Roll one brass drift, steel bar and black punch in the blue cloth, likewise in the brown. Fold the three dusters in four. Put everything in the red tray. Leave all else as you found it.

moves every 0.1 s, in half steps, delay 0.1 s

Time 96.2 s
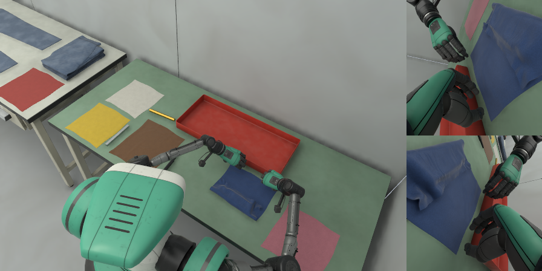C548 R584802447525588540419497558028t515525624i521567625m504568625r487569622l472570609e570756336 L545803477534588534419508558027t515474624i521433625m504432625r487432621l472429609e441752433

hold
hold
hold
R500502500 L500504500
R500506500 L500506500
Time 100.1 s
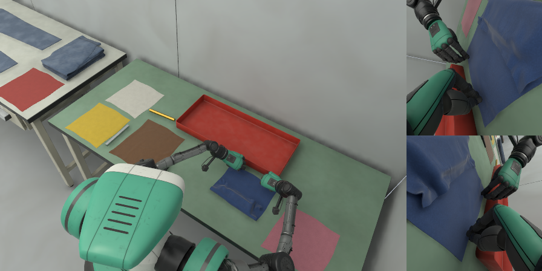C548 R583809450523587543417494556000t514547623i522550626m504546625r487547622l472549609e567759340 L549808476534587536419508557000t513451623i521452625m506448626r487453621l472451609e447752429

hold
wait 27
R503502499t506532480i496477488m501491494 L497504503t507469481i497520490r500499500
R503498497498502499500t504521488i498488495m500498497r500504500l499504501 L494500504501498503500t505481489i498511494m499507496r500495500l499496500
R506492496497502497500t502499498i499501498m500507499r500507499l499511501 L492494504501498504500t503502498i500495500m499497499r500492500l499491500
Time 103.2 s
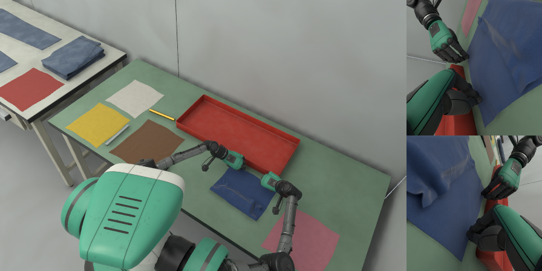C548 R583809450523587543417494556000t514548623i522551626m504546625r487547622l472549609e567759340 L549808476533587536419508557000t513450623i521452625m506448626r487453621l472451609e447752430

R504486495497502497500t501485501i499509500m500510500r500511500l499514501 L492488504t502516502i500488501m499493499r500489500l501489500
R504482495497502497500t500484502i499510500m500510501r501508499l500509499 L493482502501498503500t503517502i501488501m500491500l500490500
R504482493496502499500i500507500m500510502r500508500l501505499 L492482499r500492500l500493500
R504484495496502499500i499503500l501503499 L494484500499500502500t501506501
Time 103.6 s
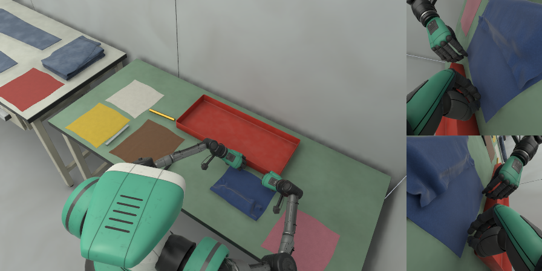C548 R584807449525588541418497557005t515537623i522559626m504555624r487557621l471562610e568757339 L547807477531588537418505556006t514462624i521442626m504441625r487442621l473440609e445752431

R503488497l501502500 L493490502499500504500
R501494498 L497494501
Rm500501500 Lm500501500
R501498498
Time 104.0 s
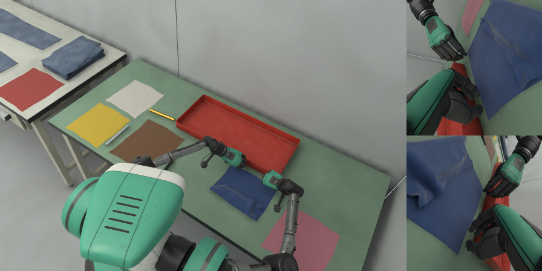C548 R585804448526588539419498558015t515532624i521562626m504561626r487562621l473565609e569756339 L546804477529588537417504556016t515469624i521439626m504438626r487437621l472436609e444752432

hold
hold
Lt500504501i500493501m500503497r500501500
Lt499517502i498479502m501514485r501511493l502504498
Lt500532501i496466500m502519466r502520475l506519487
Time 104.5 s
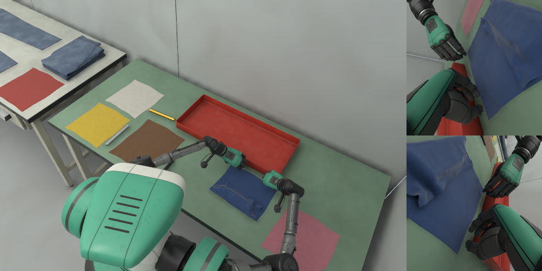C548 R585804448526588539419498558015t515532624i521562626m504562626r487562621l473565609e569756338 L546804477529588537417504556016t515469625i521437626m504439625r487438621l472436609e444751432

Lt501536498i495466497m501513459r503521456l508526468
Lt501527496i496478496m501504471r502511459l505517458
Lm501500487r500500475l501504470
Lm500500495r500499492l499497486
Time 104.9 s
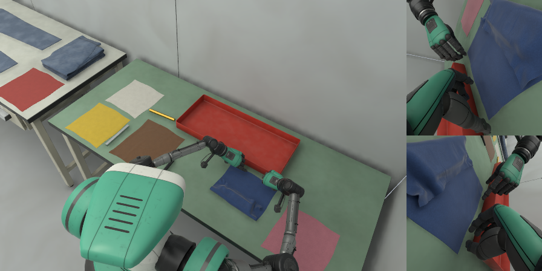C548 R585804448526588539419498558015t515532624i521562626m504562626r487562621l473565609e569756338 L546804477529588537417504556065t515507624i516397625m506458581r490462577l480463576e444751432

Lm500499496r500500498l500500496
Lr500500498l500500498
Rt500496501i500506501m500497497r500499500 Lr500499497l500500498
Rt500482503i499521503m501486485r501489493l501495498 Lr500500498l500500498
Rt500468501i496534500m502482468r502480475l505481487 Lr500500499
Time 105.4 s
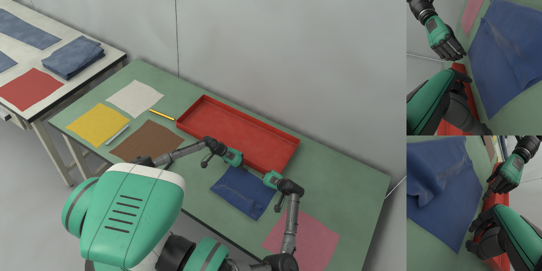C548 R585804448526588539419498558016t515531624i521563626m504561625r487562621l473565609e569756338 L546804477529588537417504556072t515512623i515395624m506457574r490460567l479461561e444751432

Rt500464498i495534496m502489460r503479456l507475470
Rt500474496i496522495m501495470r502490459l505482457
Rr500500475l501495468
Rm500499494r500501492l500500486
